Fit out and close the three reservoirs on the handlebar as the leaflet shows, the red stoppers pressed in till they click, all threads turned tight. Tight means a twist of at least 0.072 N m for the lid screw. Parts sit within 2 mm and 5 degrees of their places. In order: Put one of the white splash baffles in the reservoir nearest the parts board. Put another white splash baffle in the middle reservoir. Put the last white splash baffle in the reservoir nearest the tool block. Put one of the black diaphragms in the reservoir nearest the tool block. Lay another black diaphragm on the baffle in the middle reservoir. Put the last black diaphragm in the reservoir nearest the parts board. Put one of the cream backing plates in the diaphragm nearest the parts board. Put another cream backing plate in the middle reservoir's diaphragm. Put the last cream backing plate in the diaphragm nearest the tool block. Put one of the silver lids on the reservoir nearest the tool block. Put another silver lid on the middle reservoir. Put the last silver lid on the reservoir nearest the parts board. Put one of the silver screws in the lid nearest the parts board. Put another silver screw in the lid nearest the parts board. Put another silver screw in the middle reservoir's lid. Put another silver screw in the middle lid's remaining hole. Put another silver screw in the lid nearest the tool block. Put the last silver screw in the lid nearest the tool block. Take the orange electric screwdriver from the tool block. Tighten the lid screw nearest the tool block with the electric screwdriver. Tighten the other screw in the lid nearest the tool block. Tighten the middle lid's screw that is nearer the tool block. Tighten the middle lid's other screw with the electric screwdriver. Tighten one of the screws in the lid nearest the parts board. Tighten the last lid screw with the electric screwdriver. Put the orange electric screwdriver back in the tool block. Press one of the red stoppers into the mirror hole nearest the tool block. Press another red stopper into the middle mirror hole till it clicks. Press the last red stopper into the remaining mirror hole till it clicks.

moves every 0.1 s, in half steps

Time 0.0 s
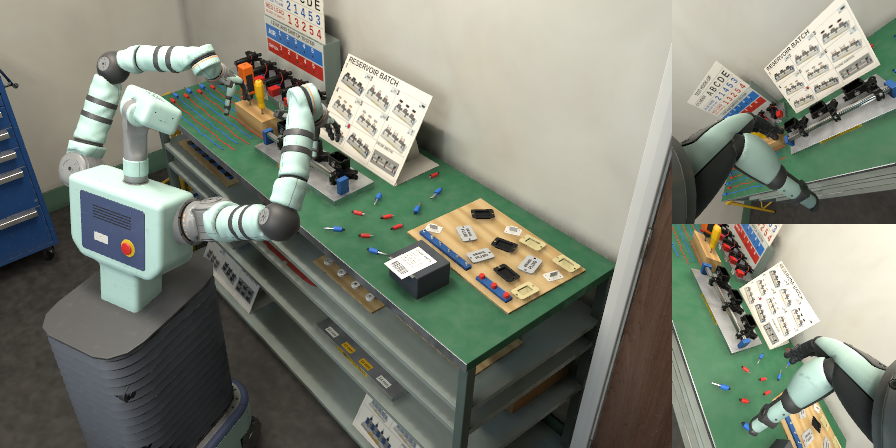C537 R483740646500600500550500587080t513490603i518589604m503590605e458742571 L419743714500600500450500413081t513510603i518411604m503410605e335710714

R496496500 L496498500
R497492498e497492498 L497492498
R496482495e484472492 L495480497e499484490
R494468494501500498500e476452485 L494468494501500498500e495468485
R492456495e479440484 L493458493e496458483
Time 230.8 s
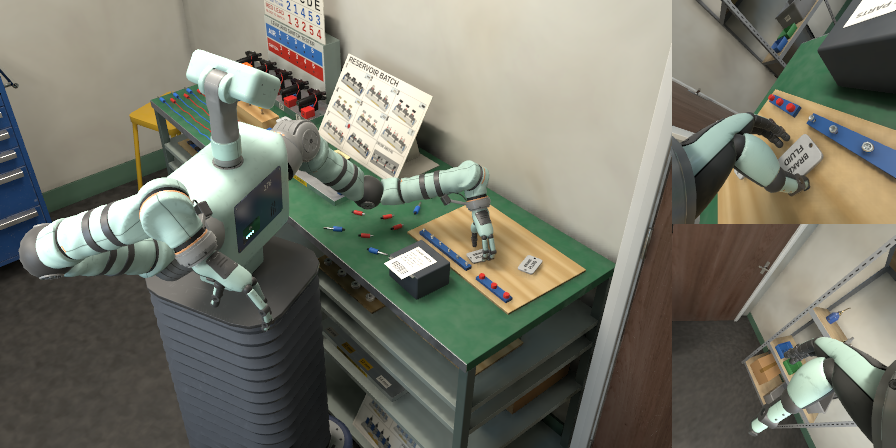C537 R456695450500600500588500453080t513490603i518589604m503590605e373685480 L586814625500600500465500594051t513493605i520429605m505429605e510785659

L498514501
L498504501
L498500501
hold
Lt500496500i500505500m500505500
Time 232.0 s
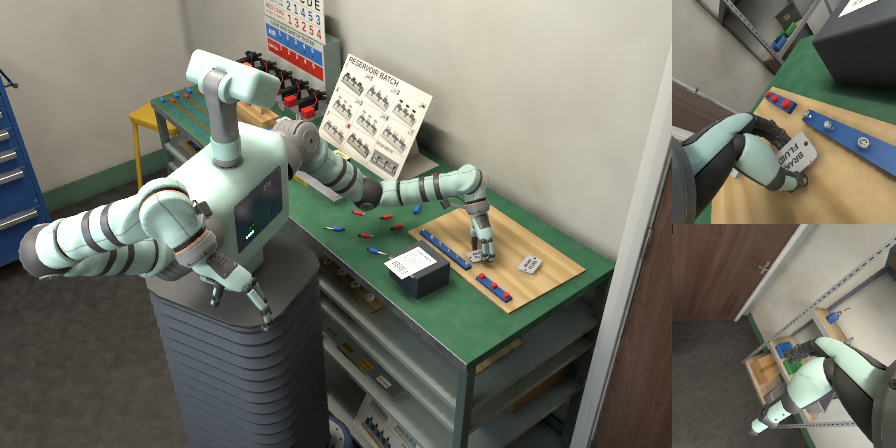C537 R456695450500600500588500453080t513490603i518589604m503590605e373685480 L586816625500600500465500594041t513489605i520435605m505434605e510786658

L498496501
L498490501t501490499i500505500m500505500
L498480501
L500470500t500490499i500506500m500505499e504496499
L498464501
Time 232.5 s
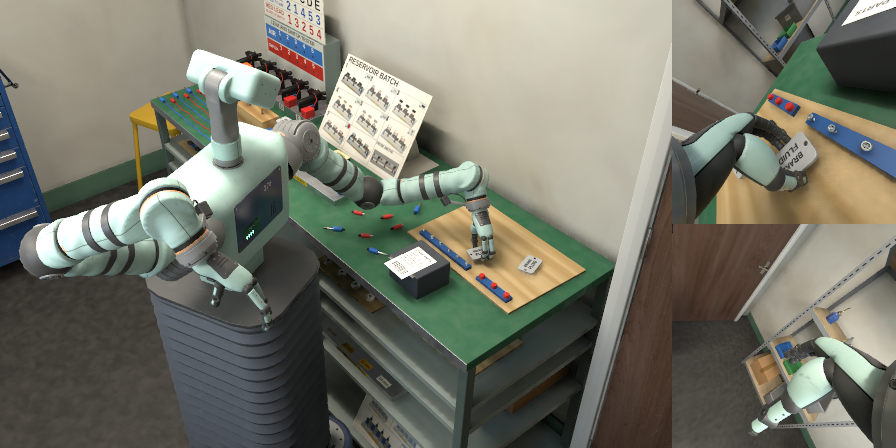C537 R456695450500600500588500453080t513490603i518589604m503590605e373685480 L586813625500600500465500594040t513488605i520436606m505435606e510785659

L498462501t500492499i500505499m500504499
L498466501t500493499i500503499m500503499
L498476501t500495499m500502499
L498486501i499502500
Lt500492500i499503500
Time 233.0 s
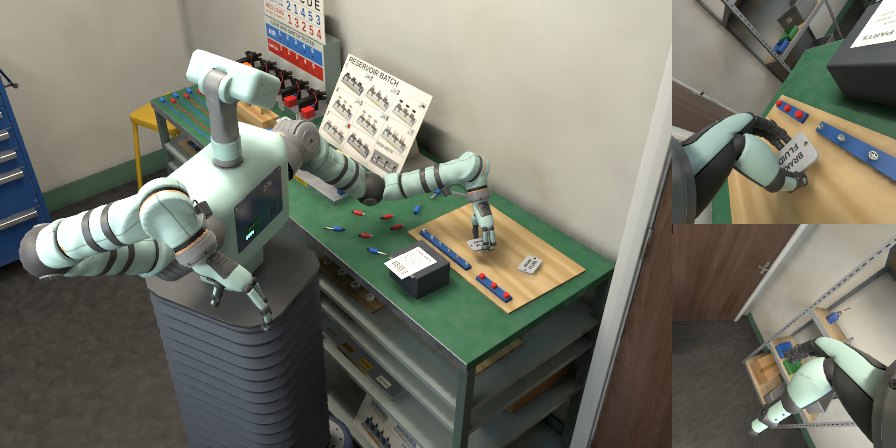C537 R456695450500600500588500453080t513490603i518589604m503590605e373685480 L586806625500600500465500594041t512489604i520436605m505435605e512783660

Lt501490499i499505499m500504499
L498496501t501490499
Lt501490499i500506499m500505499
L496486505500496500500
L492468513500490500500
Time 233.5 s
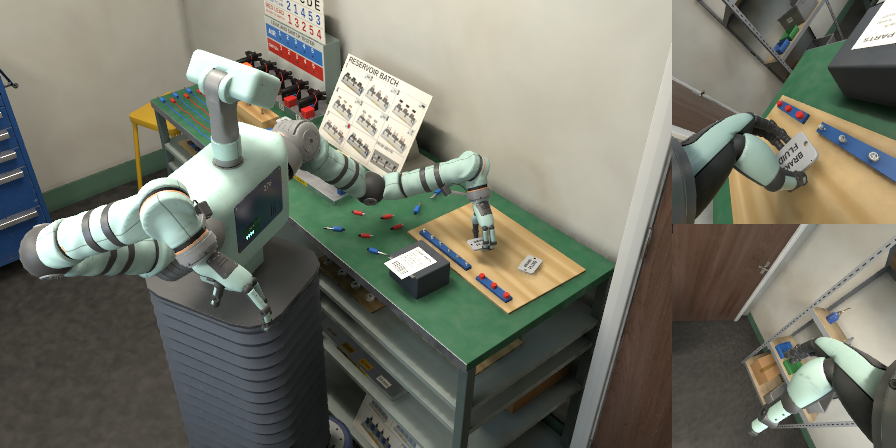C537 R456695450500600500588500453080t513490603i518589604m503590605e373685480 L585805625500600500464500593040t513488604i520436605m505435605e512783661

L483452531498482501500
L471444554497476499500e474496547
L460446573500472500500e461496556
L454452585500468500500t500491499i499505500e452494564
L451458587498468501500t500492499m500504500e446492566
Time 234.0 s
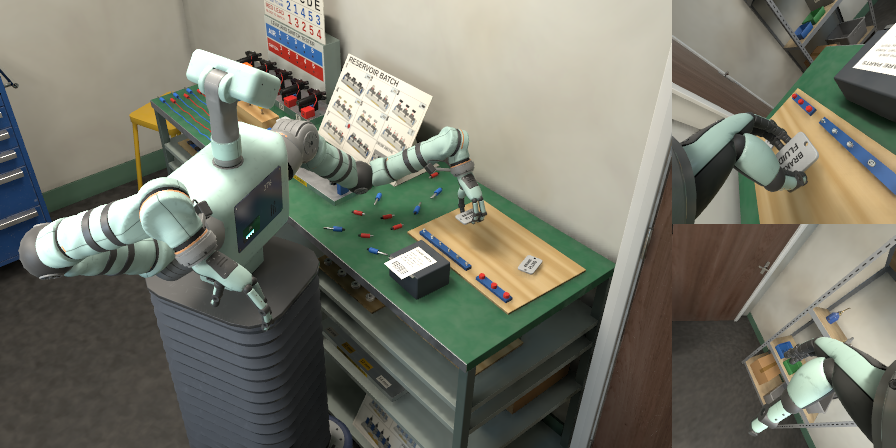C537 R456695450500600500588500453080t513490603i518589604m503590605e373685480 L579793638501600500445501584040t513488605i520436605m505435605e503782675

L449464588499468503500e443490561
L447468589501468502500i500504499e439488556
L446470591501468502500t501494499m500503499e436488551
L443472590499468503500t501495500i500502500m500502499e434488545
L443474590498468501500e431488540
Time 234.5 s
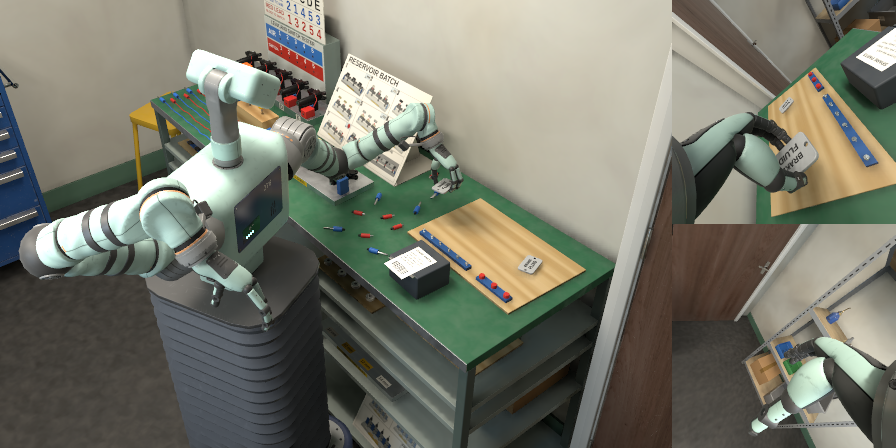C537 R456695450500600500588500453080t513490603i518589604m503590605e373685480 L563783665500600499420501560041t513489604i520436605m505436605e486779689

L440476590500468500500t501492500i500503500m500503500e429488534
L438480586501468502500t500491499i499505499m500504499e430488529
L435482586501468502500t500492499e428490523
L435484586501468502500t500493499i499504499e429490517
L431486584501468502500t500494499m499503499e430490511
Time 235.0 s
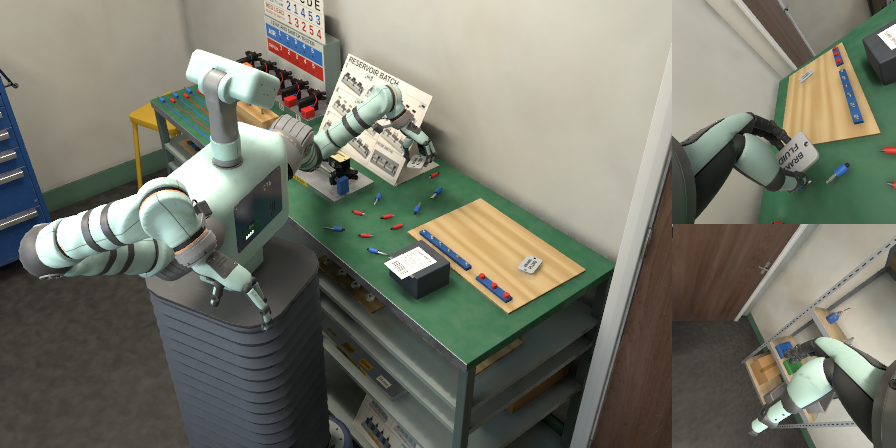C537 R456695451500600500588500453080t513490603i518589604m503590605e373685480 L548778686501600499407501537040t513489605i520436605m506436605e466777696

L428488583501468502500t501493500i500503500e430492504
L427490581499468503500t501490499i500504500e432492500
L425492578499468503500t501489499i500505500m500504500e434494496
L424494576501468502500i500505499m500504499e437496492
L421494576501468502500t500491499e437496490
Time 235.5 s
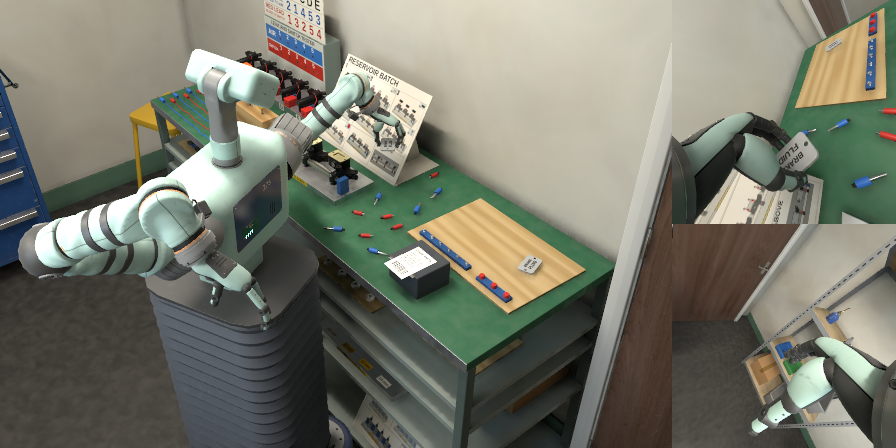C537 R456695451500600500588500453080t513490603i518589604m503590605e373685480 L526776710501600499400501504040t513488605i520436606m505435605e448775696

L419496573501466502500t500493499i500504499m500503499e441496485
L418500571501466502500t500494500i500503500e446498481
L417502569501468502500e450498481
L415502568500468500500t500492499e455500480
L414504566501468502500i499504499e459500479
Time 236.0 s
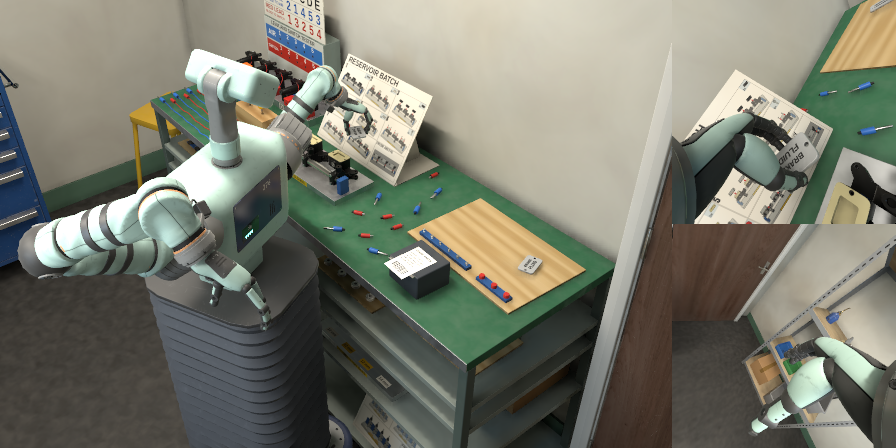C537 R456695451500600500588500453080t513490603i518589604m503590605e373685480 L503776730501600499403501474040t513489605i521436606m505436605e434775691

L413506564499468503500e465500480
L412508563499466503500t500493499e469500480
L411510561501466502500e473500482
L414512559501468502500t501491499i500505500m500504499e479502483
L418514554501470502500t501490499e485504486
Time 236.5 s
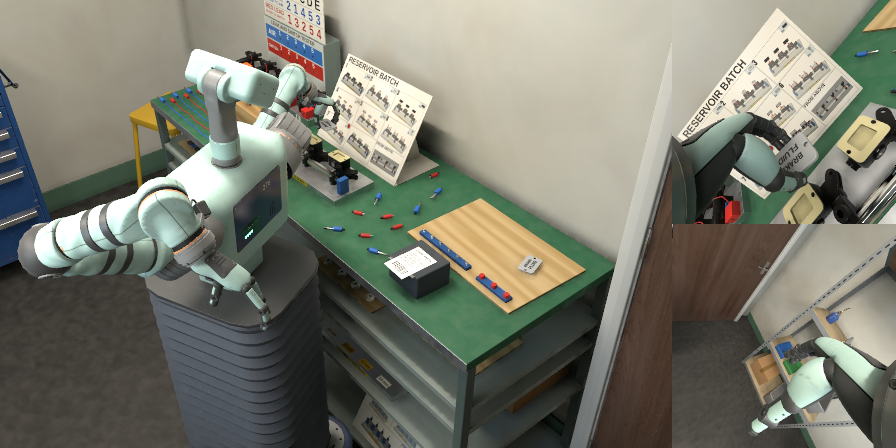C537 R456695451500600500588500453080t513490603i518589604m503590605e373685480 L479778747501600499416500446040t512488604i520436605m505435605e426775686

L435516542501476502500m500505499e492506488
L454520529501482502500m500504499
L474514515501488502500t501492499i499504499
Lt501493499m500503499
L500500500t501494500i500503500m500502500
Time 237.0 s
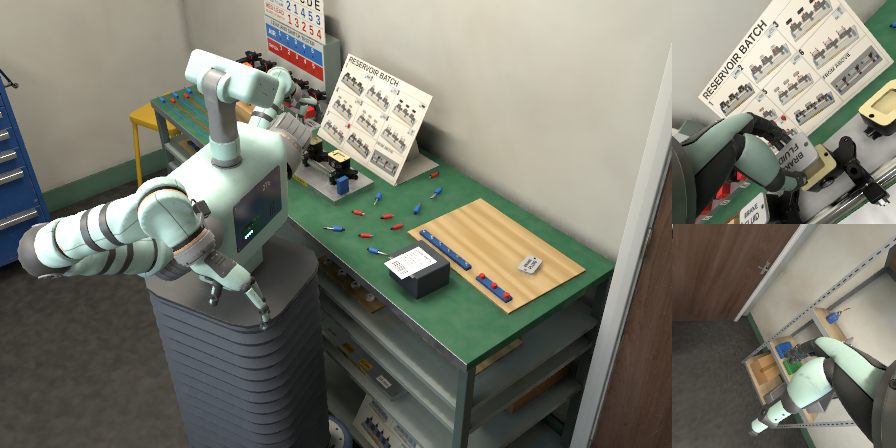C537 R456695451500600500588500453080t513490603i518589604m503590605e373685480 L468782754501600499425500434040t513489604i520436605m505436605e425776684

Li500503500
Lt500491499i500504499m500504499
Lt500492499m500504499
Lt500493499
L503498498
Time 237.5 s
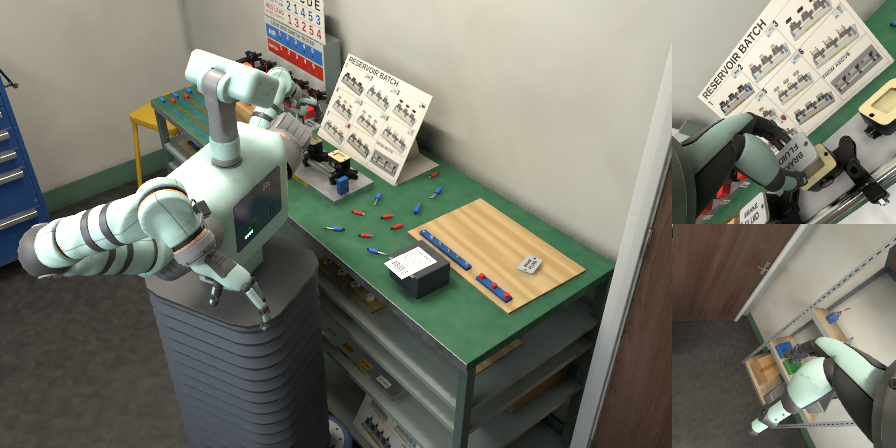C537 R456695451500600500588500453080t513490603i518589604m503590605e373685480 L468782754500600499425500434040t513488604i520436605m505435605e425776684

Lt500491499
L503498498t501490499i499505500m500504499
hold
hold
Lt501491499
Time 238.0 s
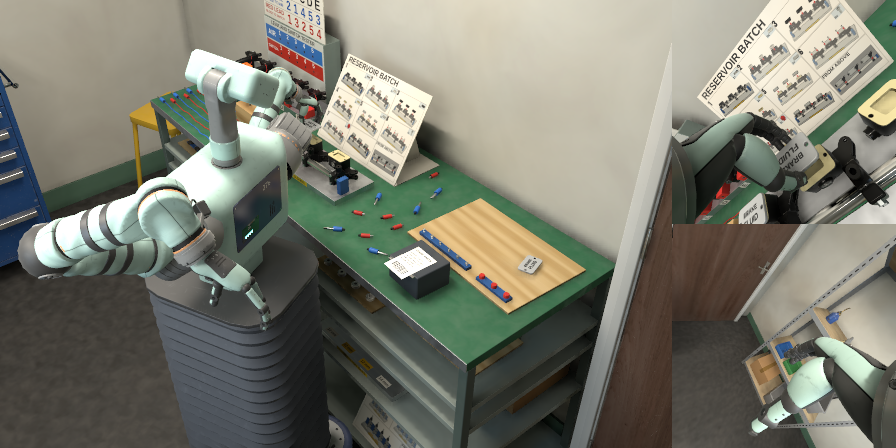C537 R456695451500600500588500453080t513490603i518589604m503590605e373685480 L469783753500600499425500434040t513488604i520436606m505436605e425776684

Lt500492499i500504499
Lt500493499m500503499
hold
hold
L503516498t501490499m500504499
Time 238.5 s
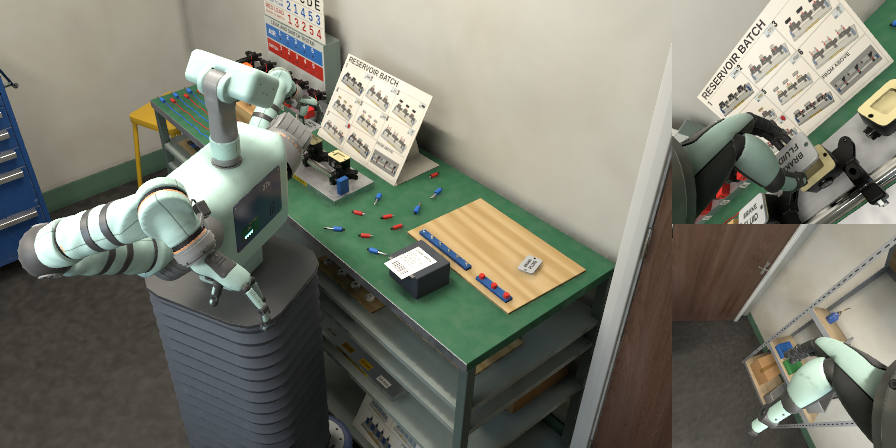C537 R456695451500600500588500453080t513490603i518589604m503590605e373685480 L469783753500600499425500434040t513489604i520436605m505436605e425776684

L503536498501502502500t501489499i500505499
L504540499
L504534499t501490499e519524485
L502526499
L502516499
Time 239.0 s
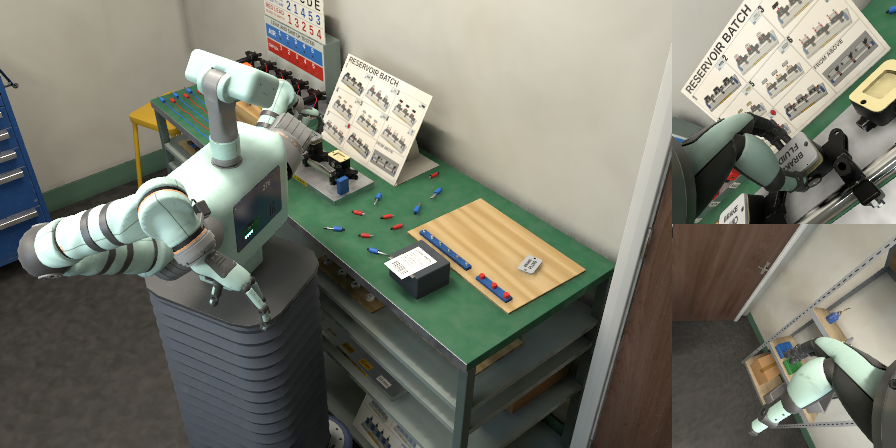C537 R456695451500600500588500453080t513490603i518589604m503590605e373685480 L469792753500600500424500435040t513488604i521436605m505436605e428782680

L502508499
L500504500
Lt501491500i499504500
hold
hold
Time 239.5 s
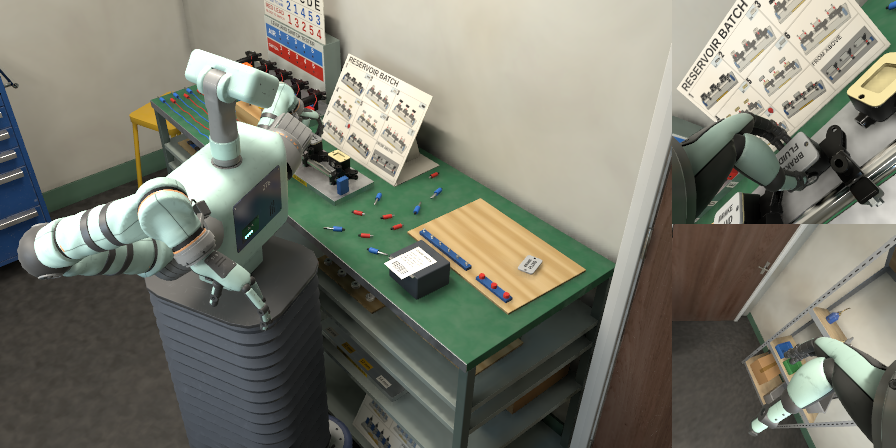C537 R456695451500600500588500453080t513490603i518589604m503590605e373685480 L469794753500600500424500435040t513488605i521436605m505436605e429783679

hold
Lt500493499m499503500
Lt500494499i500503500m499502500
Lt500495499
Lt500494499m500503499
